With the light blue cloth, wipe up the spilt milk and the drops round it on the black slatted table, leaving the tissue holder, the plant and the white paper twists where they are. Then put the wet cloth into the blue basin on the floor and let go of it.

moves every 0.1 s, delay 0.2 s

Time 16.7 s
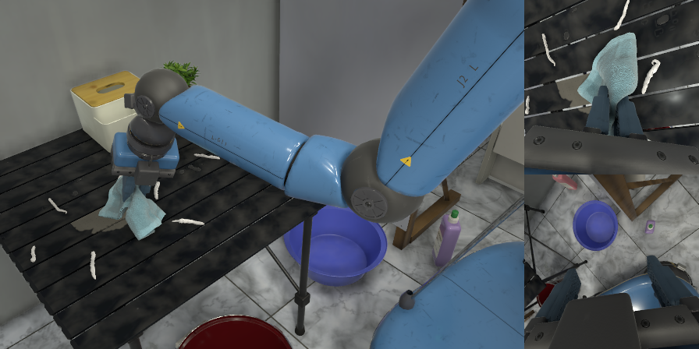C538 R599607452474593527596522520094e665588385 L439629408464591518590530532013e530585358

L467478519512483502500
L458495523515478502500
L460509518512482502500
L467520511507490502500
L473527505
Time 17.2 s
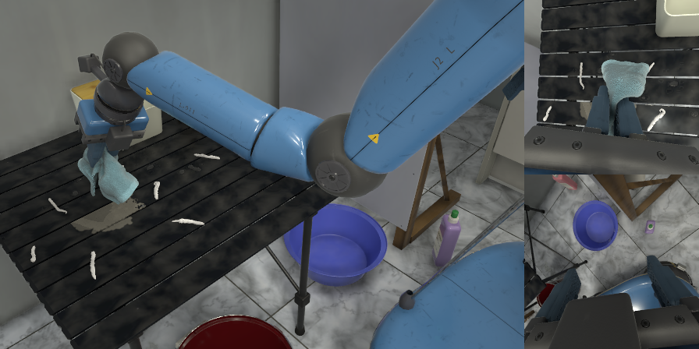C538 R599607452474593527596522520094e665588385 L422621417455586524576523561013e518579364

L478530501502498501500
L483527499
L488521500
L492514503
L495509507500500500500
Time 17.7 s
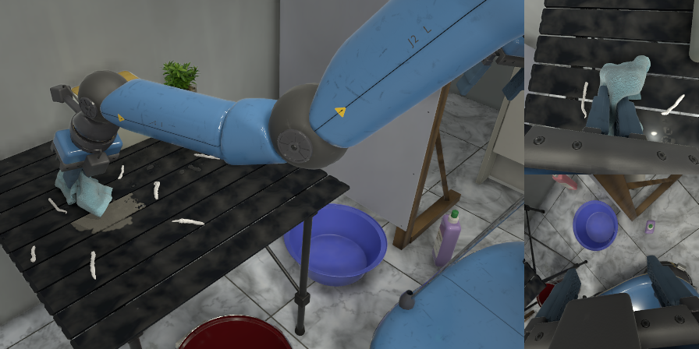C538 R599607452474593527596522520094e665588385 L411635419453585525573522564013e508572368

L497505511
L499504512
L500504513
L500503513
L500503513
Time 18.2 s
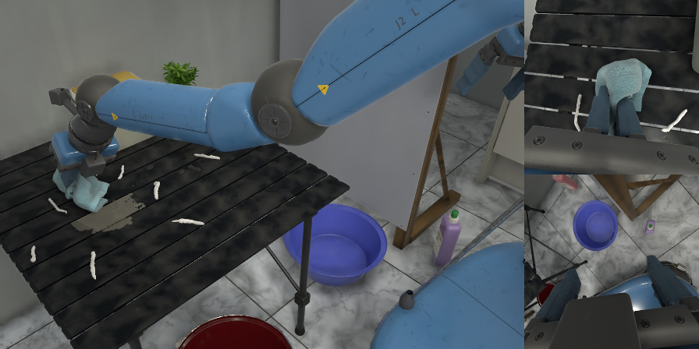C538 R599607452473593527596522520094e665588385 L408637424453584525573522564012e504567372

L500504511
L501503506
L501503502
hold
hold
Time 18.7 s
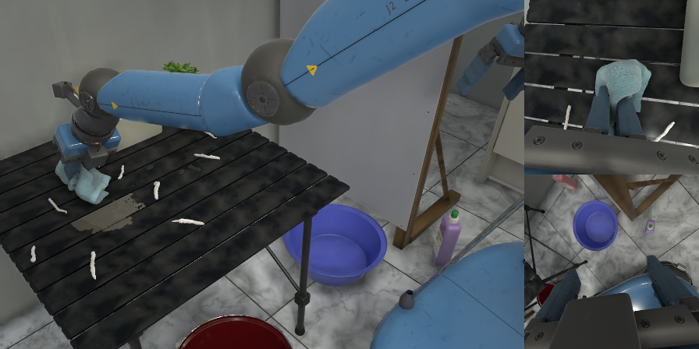C538 R599607452474593527596522520094e665588385 L408637428453585525573522564012e501563375

hold
L501497500
L501488500
L500473499
L503461498499501500500
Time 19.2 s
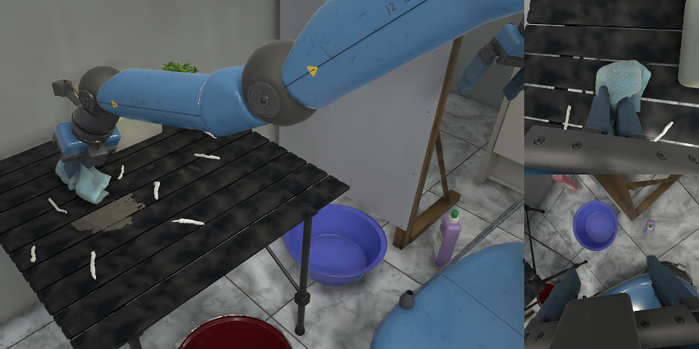C538 R599607452474593527596522520094e665588385 L408634429453585525574522564013e503564375

L515464491496507500500
L528474484492513500500
L539487477488519500500
L545496474486523500500
L547502473485525500500
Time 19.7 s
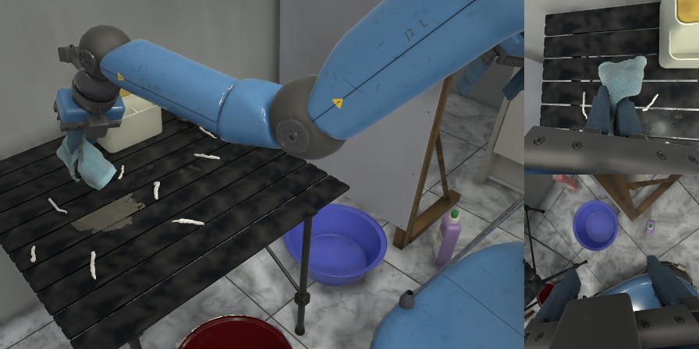C538 R599607452474593527596522520094e665588385 L419619422457587524584528547012e513575368

L543506474486524500500
L526517480490517500500
L508528487494510500500
L495533493
L489531498
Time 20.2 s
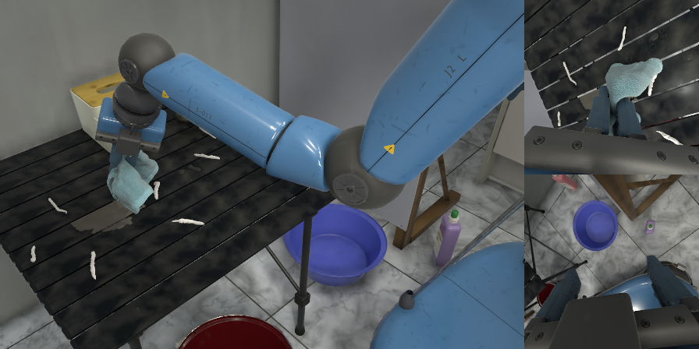C538 R599607452474593527596522520094e665588385 L436625411464591519593535510012e526583360

L489525499
L493519499
L502511499
L510504499
L514504499
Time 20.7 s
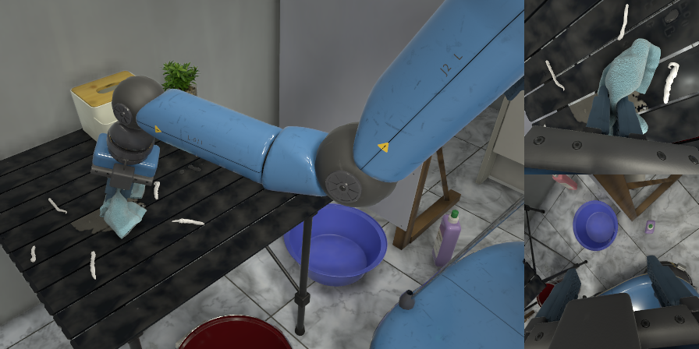C538 R599607452473593527596522520094e665588385 L432637410464591519593535509012e523582361

L515503499
L516503499
L516503499
L514503500
L512503500
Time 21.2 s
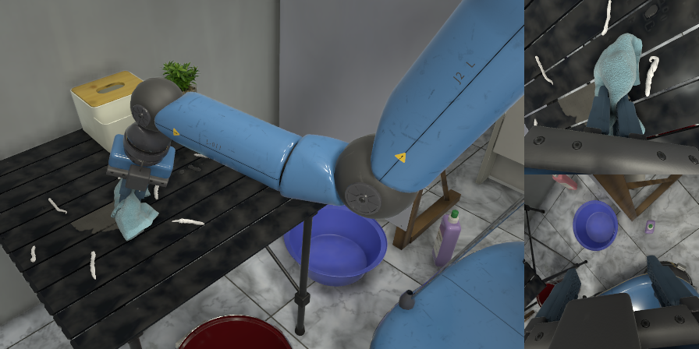C538 R599607452474593527596522520094e665588385 L439637410464591519593535509012e530585358

L508503500
hold
L499503502499502499500
L495503505499504499500
L491503507499506500500
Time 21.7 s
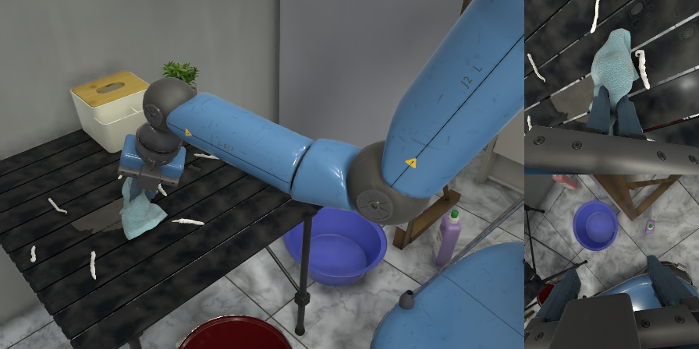C538 R599607452473593527596522520094e665588385 L442637410464591519593535508012e531586358

L489502508498507501500
L490502509498508502500
L492501510497510502500
L494501510497510502500
L495501510497509502500
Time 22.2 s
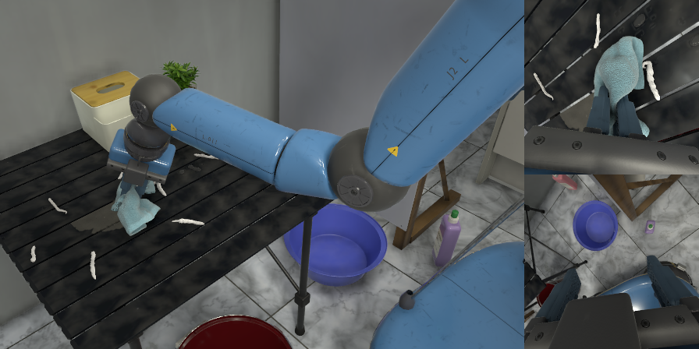C538 R599607452473593527596522520094e665588385 L437637415465592520593537494012e526583361

L497501507498506501500
hold
hold
hold
L501501504499505501500
